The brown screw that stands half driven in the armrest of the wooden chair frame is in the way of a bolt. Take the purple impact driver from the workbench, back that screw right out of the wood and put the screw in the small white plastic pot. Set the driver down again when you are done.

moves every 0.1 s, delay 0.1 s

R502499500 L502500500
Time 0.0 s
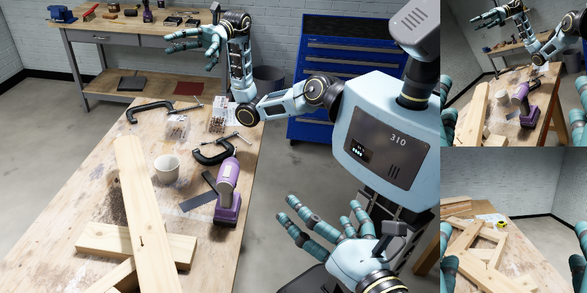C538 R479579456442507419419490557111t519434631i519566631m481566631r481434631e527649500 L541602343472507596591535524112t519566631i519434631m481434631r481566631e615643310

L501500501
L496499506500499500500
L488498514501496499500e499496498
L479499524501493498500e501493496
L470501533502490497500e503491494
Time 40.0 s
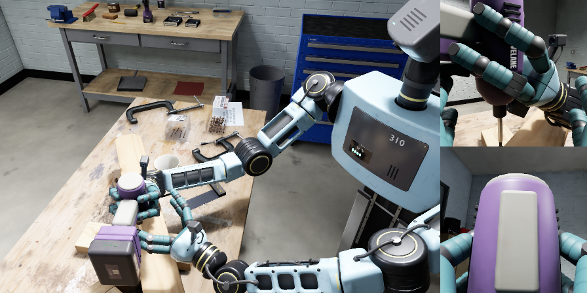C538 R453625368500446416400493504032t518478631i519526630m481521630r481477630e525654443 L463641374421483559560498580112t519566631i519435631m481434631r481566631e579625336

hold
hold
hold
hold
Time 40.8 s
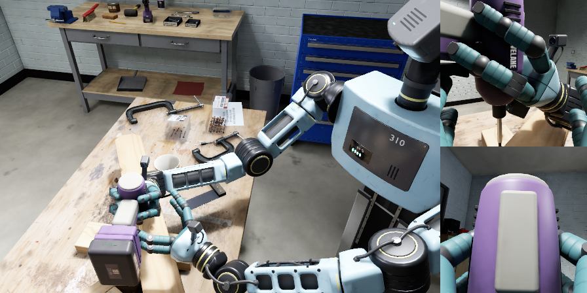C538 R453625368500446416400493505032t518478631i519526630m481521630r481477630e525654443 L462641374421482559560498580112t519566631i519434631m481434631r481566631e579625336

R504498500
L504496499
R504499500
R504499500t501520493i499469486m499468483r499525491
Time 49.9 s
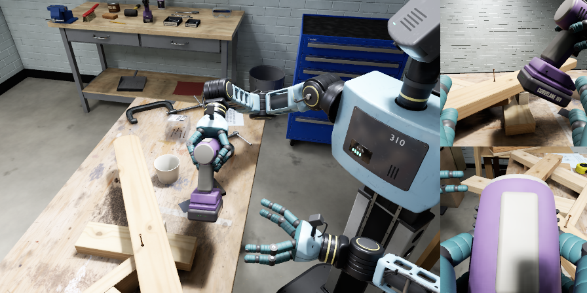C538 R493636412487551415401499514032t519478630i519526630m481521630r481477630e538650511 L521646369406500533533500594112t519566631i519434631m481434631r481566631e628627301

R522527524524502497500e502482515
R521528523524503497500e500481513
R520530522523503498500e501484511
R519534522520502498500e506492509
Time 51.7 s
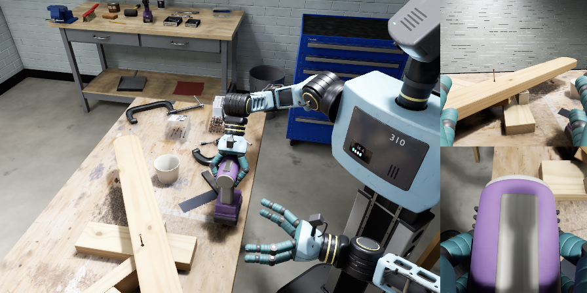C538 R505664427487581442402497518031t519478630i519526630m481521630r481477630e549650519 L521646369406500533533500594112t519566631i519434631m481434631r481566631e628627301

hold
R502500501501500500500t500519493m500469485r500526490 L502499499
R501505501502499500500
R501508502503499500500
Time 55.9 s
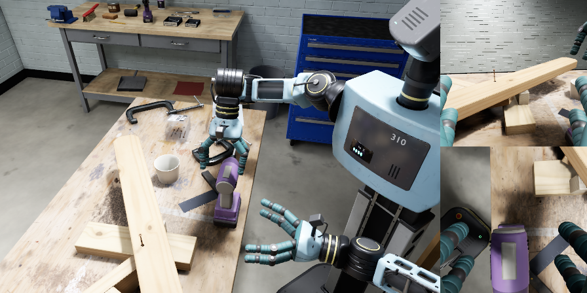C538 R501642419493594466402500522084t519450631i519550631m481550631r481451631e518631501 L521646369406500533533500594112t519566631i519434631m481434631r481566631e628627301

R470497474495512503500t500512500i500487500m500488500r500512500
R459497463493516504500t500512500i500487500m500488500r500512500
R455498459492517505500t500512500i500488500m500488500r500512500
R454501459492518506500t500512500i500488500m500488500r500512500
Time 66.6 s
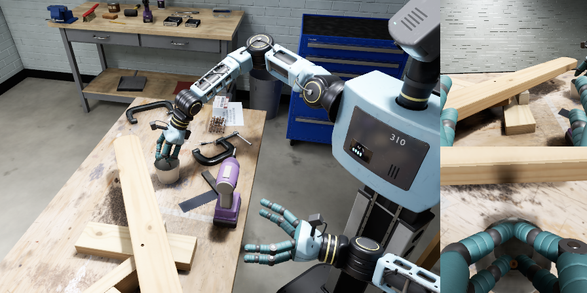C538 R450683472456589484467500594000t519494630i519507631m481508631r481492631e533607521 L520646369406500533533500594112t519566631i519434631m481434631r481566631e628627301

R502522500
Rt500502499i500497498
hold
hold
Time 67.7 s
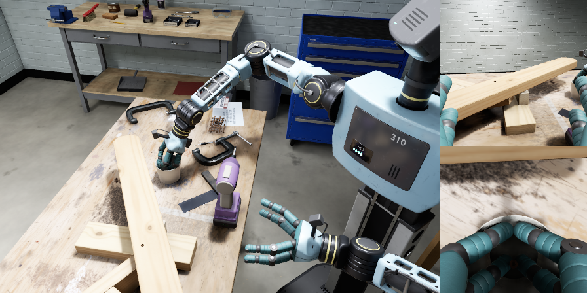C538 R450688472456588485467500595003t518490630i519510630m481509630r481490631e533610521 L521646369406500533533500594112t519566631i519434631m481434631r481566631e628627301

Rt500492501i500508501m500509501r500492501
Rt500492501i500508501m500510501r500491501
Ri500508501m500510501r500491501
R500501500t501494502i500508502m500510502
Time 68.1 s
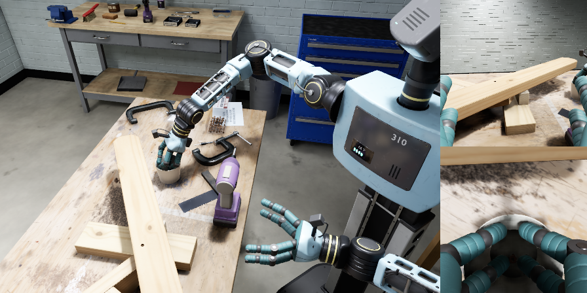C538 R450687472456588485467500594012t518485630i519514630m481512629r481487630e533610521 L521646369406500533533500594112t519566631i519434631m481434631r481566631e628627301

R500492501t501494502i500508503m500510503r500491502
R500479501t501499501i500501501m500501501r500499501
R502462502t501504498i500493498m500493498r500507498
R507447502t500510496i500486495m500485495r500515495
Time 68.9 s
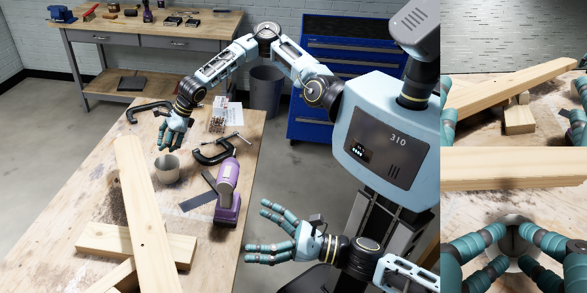C538 R454665473455588485467500595012t519485631i519514631m481513630r481487631e538595522 L521646369406500533533500594112t519566631i519434631m481434631r481566631e628627301

R520462506
hold
hold
hold
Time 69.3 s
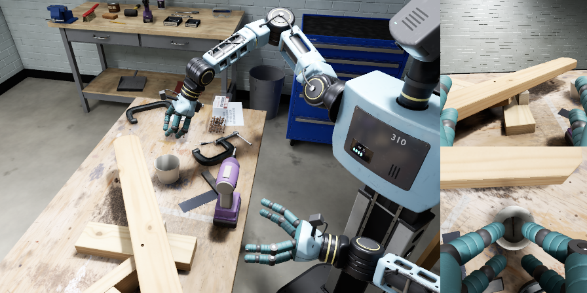C538 R460654475455588485467500595014t519484631i519515631m481515631r481485631e547585523 L521646369406500533533500594112t519566631i519434631m481434631r481566631e628627301

hold
hold
hold
R502498500
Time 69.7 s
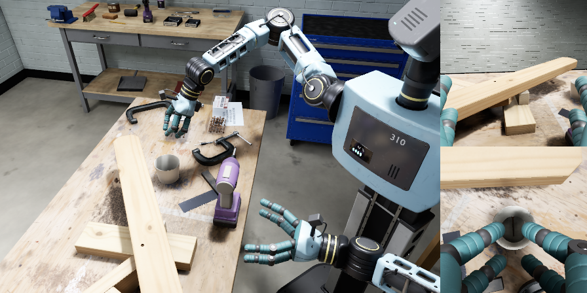C538 R459654475456588485467500595014t519484631i519515631m481515631r481485631e547585523 L520646369406500533533500594112t519566631i519434631m481434631r481566631e628627301

hold
hold
hold
hold
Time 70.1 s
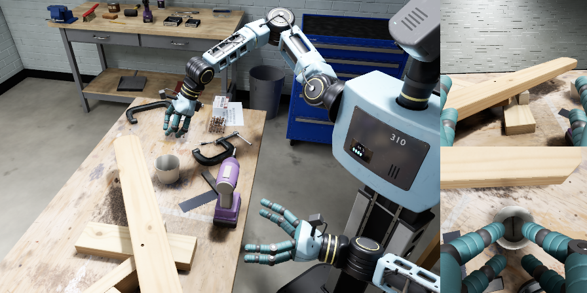C538 R459653475456588485467500595014t519484631i519515631m481515631r481485631e547585523 L520646369406500533533500594112t519566631i519434631m481434631r481566631e628627301

hold
hold
hold
hold
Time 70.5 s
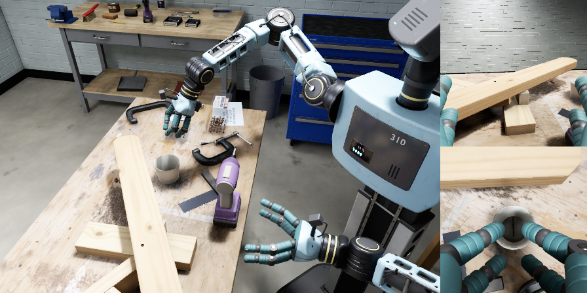C538 R459653475456588485467500595014t519484631i519515631m481515631r481485631e547585523 L520646369406500533533500594112t519566631i519434631m481434631r481566631e628627301

done
